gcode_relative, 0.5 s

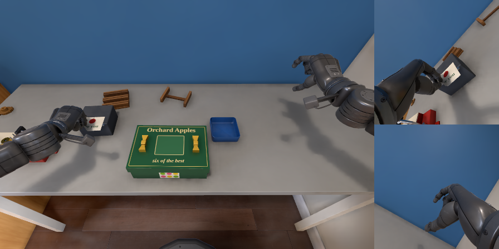R 599 -360 261, 78 8 -62, 62 6 79, 46, tips 15 -7 124, 21 68 125, 5 41 64, -10 38 59, -22 37 54. L 518 387 97, 41 24 -88, -91 4 -41, 0, tips 15 -43 124, 24 -52 125, 6 -53 124, -10 -42 56, -22 -42 51. Base. Head 0 46. Camera 95 0 572, 66 0 -75, 0 -100 0

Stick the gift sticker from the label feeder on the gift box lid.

T1 G91 G1 X0.8 Y0.4 Z-0.4 A0.0 B0.0 C0.0 S45.9
T2 G91 G1 X0.8 Y-6.0 Z14.1 A3.4 B0.3 C0.1 S0.0
